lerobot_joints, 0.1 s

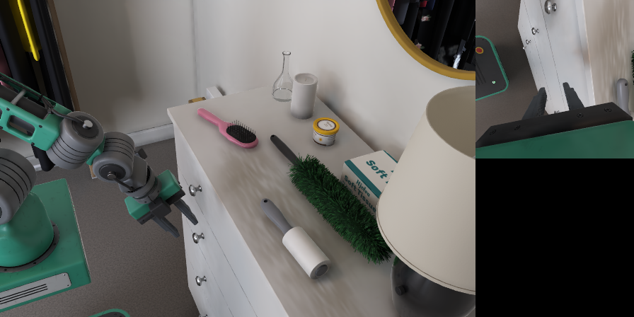R joints 31 -33 28 134 -15 26 -111, 400 -110 176, 45 0 -89, 89 0 45, 39. Torso joints 504. Camera 213 -820 967, 32 70 -64, 92 -40 1
{"j1.pos": 30.9, "j2.pos": -33.0, "j3.pos": 28.3, "j4.pos": 134.0, "j5.pos": -14.9, "j6.pos": 26.2, "j7.pos": -111.2, "grip.pos": 35, "t1.pos": 503.6}

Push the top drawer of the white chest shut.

{"j1.pos": 31.9, "j2.pos": -35.3, "j3.pos": 25.7, "j4.pos": 134.8, "j5.pos": -14.9, "j6.pos": 33.3, "j7.pos": -111.1, "grip.pos": 72, "t1.pos": 503.6}
